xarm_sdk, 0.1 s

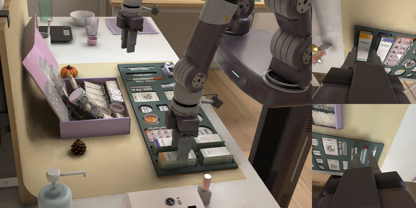R 428 -230 127, 3 0 -100, 33 -94 1, 28. L 385 276 58, -1 0 -100, -4 -100 0, 46. Base. Camera 694 1006 674, -26 -81 -52, -96 25 9
right.set_servo_cartesian([428.4, -229.8, 126.8, 179.3, -1.7, 19.6])
right.set_gripper_position(254)
left.set_servo_cartesian([384.8, 275.9, 57.9, 179.8, 0.7, -2.1])
left.set_gripper_position(417)
base.move(0.0, 0.0, 0.0)

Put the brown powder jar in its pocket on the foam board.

right.set_servo_cartesian([443.7, -174.5, 124.0, 178.3, -4.7, 22.6])
right.set_gripper_position(299)
left.set_servo_cartesian([401.1, 266.0, 94.0, 179.8, 0.0, -10.1])
base.move(0.1, 0.1, 0.0)
